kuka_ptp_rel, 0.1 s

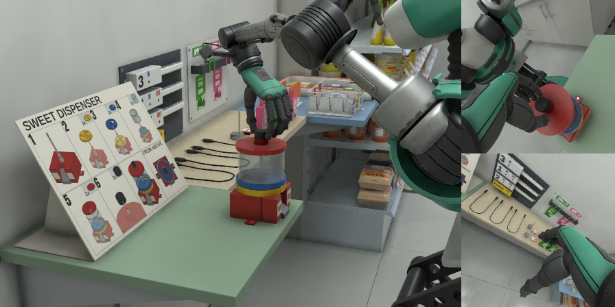R joints 157 81 -90 96 95 -107 15, 405 -438 393, 0 0 -100, 100 0 0, 96, tips 15 -12 123, 21 106 124, 4 106 125, -13 107 122, -28 104 102. L joints 140 -4 -133 59 -22 115 21, 480 27 193, 1 0 -100, 92 -39 0, 37, tips 15 -21 125, 21 -73 126, 4 -72 125, -13 -73 122, -27 -75 109. Torso joints 173. Base. Camera -23 1174 539, 43 -85 -30, -89 -45 -1

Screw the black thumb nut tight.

R: PTP_REL {A1 0.15, A2 0.15, A3 0.12, A4 0.03, A5 0.02, A6 -0.17, A7 -0.08}
L: PTP_REL {A1 -1.75, A2 4.34, A3 4.20, A4 1.78, A5 0.23, A6 -3.05, A7 11.92}
L: GRIP(37.5)
